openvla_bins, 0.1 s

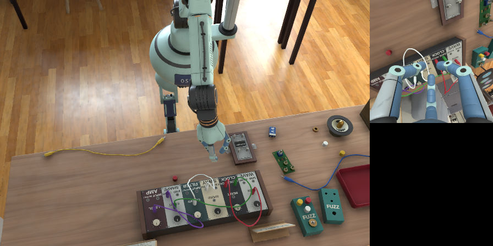R 105 102 1190, 20 71 68, 76 33 -57, 26, tips 0 -21 146, 18 10 147, -18 10 147. Base. Camera 1199, 1 -60 -80

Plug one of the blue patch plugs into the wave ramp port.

132 120 131 140 110 133 46 128 128 128 128 128 128 128 128 128 128 128 128
